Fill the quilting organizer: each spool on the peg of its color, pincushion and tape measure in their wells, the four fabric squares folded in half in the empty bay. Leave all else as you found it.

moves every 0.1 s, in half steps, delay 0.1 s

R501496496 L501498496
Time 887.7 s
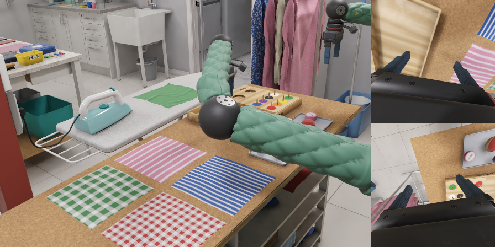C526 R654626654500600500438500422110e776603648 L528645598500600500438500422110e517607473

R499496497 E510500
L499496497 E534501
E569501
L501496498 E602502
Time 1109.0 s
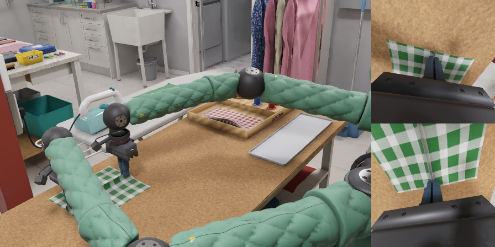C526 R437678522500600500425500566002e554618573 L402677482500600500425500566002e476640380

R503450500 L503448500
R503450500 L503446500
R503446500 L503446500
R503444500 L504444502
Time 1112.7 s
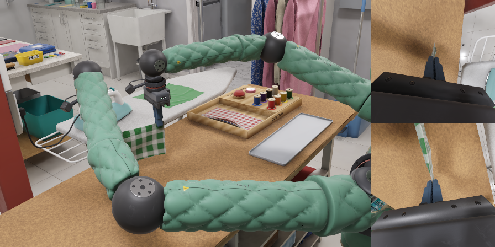C526 R468642541500600500453500588002e580594602 L421641516500600499453501588002e471622405

R559492533500520500500 L545492567500520500500
R559492535500520500500 L546494569500520500500
R556494535499520499500 L546494569500520500500
R558492537499520499500 L546494572501520499500e497498565
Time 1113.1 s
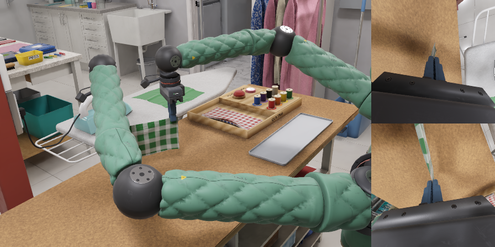C526 R481641549500600501468499595002e590591611 L431641532500600499467501594002e470621416

R559492535500520500500 L548494570501520499500
R558492534500518500500 L548494567501520501500
R555494534500518500500 L549494569501520501500
R554496535499518499500 L549494569500518500500e502498571
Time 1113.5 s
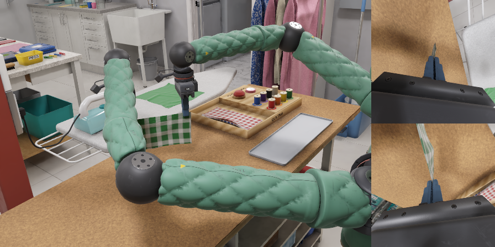C526 R493640556500600500481500598002e601589619 L440640546500600500481500598002e469619427

R554496535500518497500 L549496569500518500500e504496572
R554494535501518499500 L549494569500518500500e505498574
R554494535500518500500 L551494568500518500500e506502573
R555494537500518500500 L552494569500518500500e509502575
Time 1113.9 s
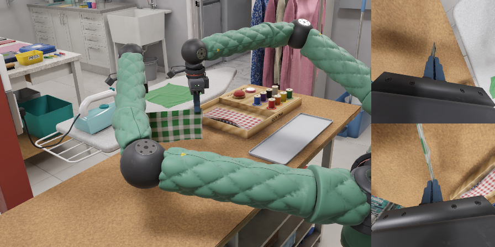C526 R503639563500600501494499600002e611588626 L450640561500600500494501600002e470618439

R554496535500518500500 L552496569501518501500e511500574
R554494535500518500500 L553496570501518501500
R552496536500518500500e544502525 L553496568500516500500
R552496536500518500500e546502523 L555496569500516500500
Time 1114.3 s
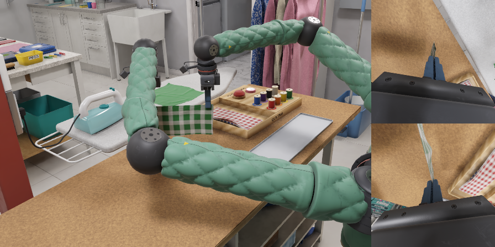C526 R513639571500600500507500600002e622587632 L460639575500600500507500600002e472616451

R552494536500516500500 L555496569500518500500
R552496536499516499500 L556496568500518500500
R549496539500516497500 L555496566500516500500
R551498538501518499500 L556498568501516501500e526500579
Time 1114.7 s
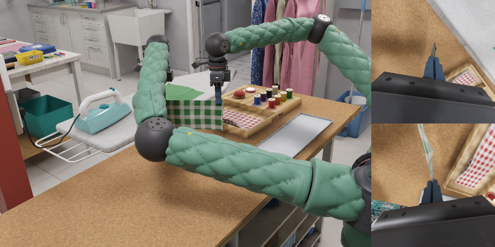C526 R523639579500600500519500598002e634587637 L471639589500600499519501598002e475616465

R548496538500516500500 L554498565501516501500e528498575
R549496536500516500500 L556496565501516501500e530500578
R548496538500516500500 L558496566500516500500e534502582
R546498536500516500500 L555498566500514500500e536504578
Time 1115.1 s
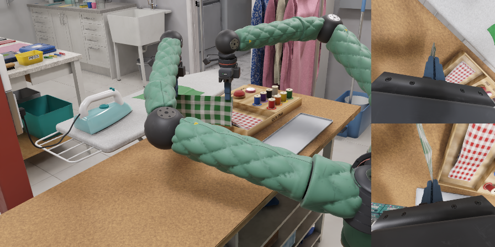C526 R533639587500600500530500595002e645588641 L482639603500600499530501595002e481614479

R548496538500516500500 L556498565501516499500e537506580
R548496538501514499500 L556498565503516500500e539508578
R546496536501514499500 L557498562501514501500e542506573
R545498538501514499500 L557498562501514501500e546504577
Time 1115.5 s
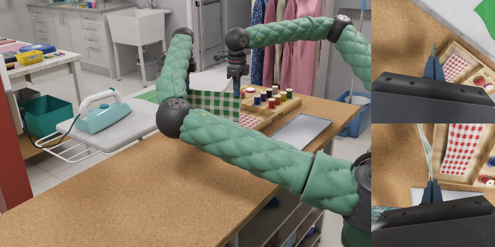C526 R543639595500600500540500592002e657589645 L494640617500600500540500592002e487614492

R546498539500514500500 L555498561500514500500e550502579
R545498538500514500500 L557498562500514500500
R545496538500516500500 L558498564501516501500
R543496539500516500500e546516509 L559498562501516501500
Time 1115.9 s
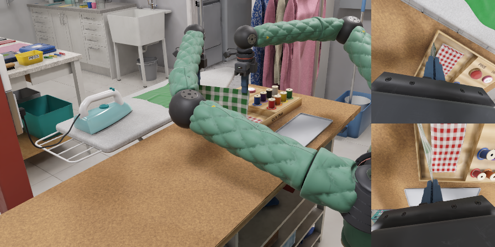C526 R551639602500600500548500588002e668592647 L504640629500600499548501588002e496613505

R543498539500514500500e545516508 L558498561503514500500
R545498538500514497500 L558496561501514499500
R543498539500514497500 L558496561500514500500
R542496540500516500500 L559498562501516501500e580502579
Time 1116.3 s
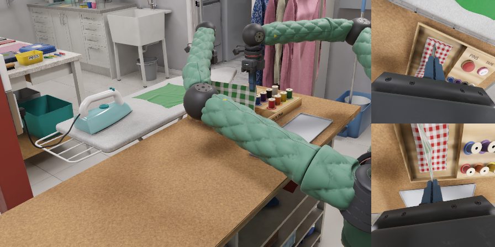C526 R561639612500600500558500581002e679594649 L517640644500600499558500581002e507613518

R542498540500514500500 L557498559501514501500e582502572
R541498536500514500500 L555498555501514501500e583504570
R535502530501512499500 L549502548501512501500e579508563
R529506525501510499500 L541508539503510500500
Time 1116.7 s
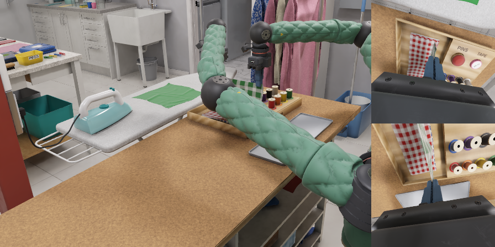C526 R569639621500600500566500575002e689598650 L529640656500600499566501575002e521612531

R516516515 L523516522
R507522505500502500500 L511524509
R501520499 L503522500500502500500
R502512496 L503514497
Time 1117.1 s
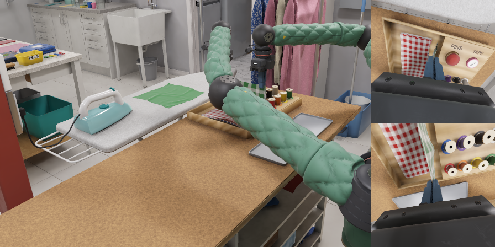C526 R572644624500600500569500573002e694601650 L533644661500600500568500573002e527613536

R503504497 L502504496
hold
hold
L500498497
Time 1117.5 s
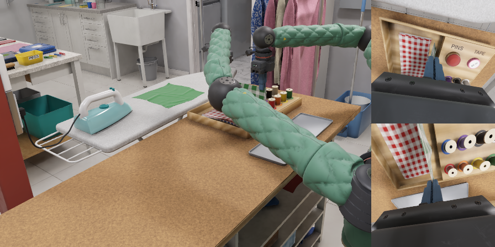C526 R572645624500600500569500573002e694602650 L534646661500600500569500572002e527615536

hold
hold
R500498494 L500496494
R498496491 L498498491
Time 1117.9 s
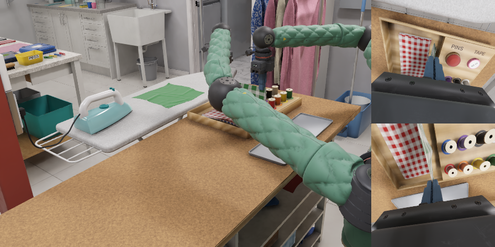C526 R572645624500600500569500573002e694602650 L533646661500600500569500572002e527615536

hold
hold
hold
hold
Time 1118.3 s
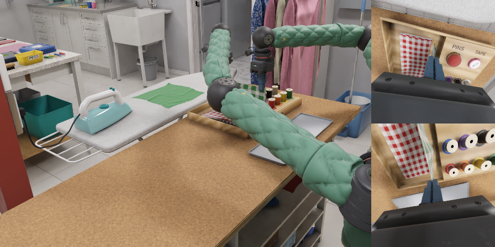C526 R572645624500600500569500573002e694602650 L533646660500600500569500572002e526615536

hold
hold
R499506496 L500496494
R496512493e491504502 L500498492503498500500
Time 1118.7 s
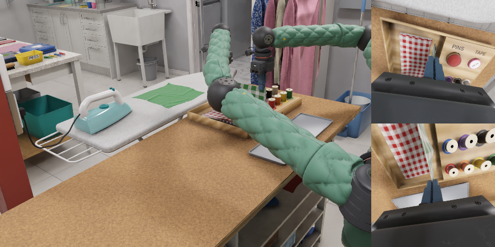C526 R572645624500600500569500573002e694602650 L533646660500600500569500572002e526615536

R492516488503500497500 L496506487504498499500
R488514484506502495500 L490512483504500496500
R484514479507502493500 L485512478507502493500
R483512478507500493500 L485510478509500492500
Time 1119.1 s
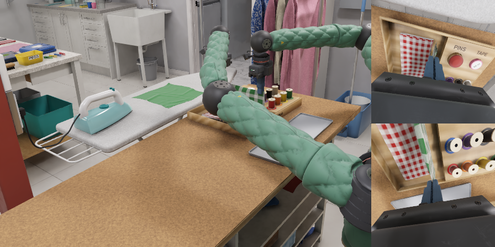C526 R570649622503600503569496572002e691601650 L532648658501600502569497573002e522616533

R483512478509500492500 L483510478510500491500
R484512479509500492500 L484512479508500490500
R484512479509500492500 L484514479508500490500e474526480
R484514479510500491500 L487514480510500491500
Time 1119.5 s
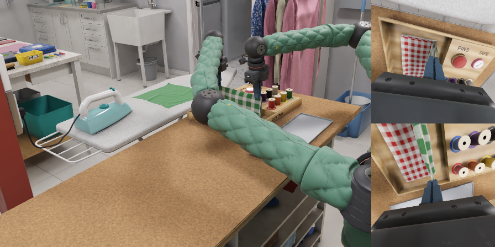C526 R566652618508599508569488572002e683598650 L528651655508599508568489572002e513621526

R485514481510500491500 L484514479510500491500
R485516481510500491500 L484516479509500489500
R487516482510500491500 L487516482512500489500
R487516482510500491500e447488492 L488518481512500489500
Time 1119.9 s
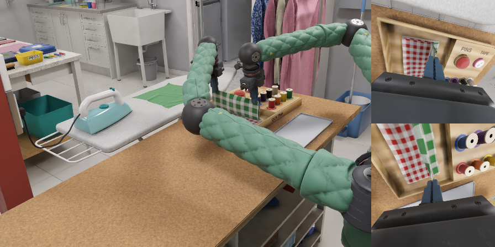C526 R563656614515598515568479571002e674595649 L525655651515598515567479571002e505626520

R485516481512500489500 L487516482512500489500
R487516482512500489500 L487514482509500489500
R487516482510500491500 L487516482509500489500
R487516482510500491500 L487518482512500489500
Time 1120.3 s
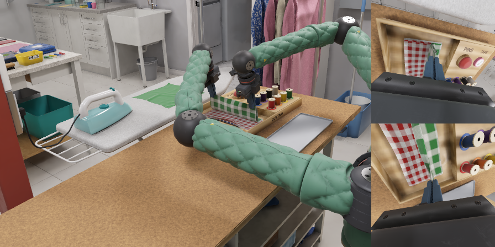C526 R560660611522595523565468569002e665592647 L522659648522595522565469569002e498633513

R487518482512500489500 L485518481512500489500
R485518481512500489500 L485514481512500489500
R485516481510500491500 L488516481510500491500
R487516482510500491500 L487516482510500491500
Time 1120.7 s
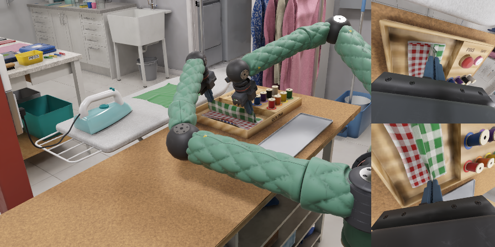C526 R558663609528591529563459566002e655590645 L519663645528592529563460567002e492640506

R487516482510500491500 L488516484512500489500
R487518482512500489500e440496482 L484518482512500489500e486540475
R484516482512500489500e439478472 L487518482510500491500
R487516482512500489500e437466463 L485516481510500491500
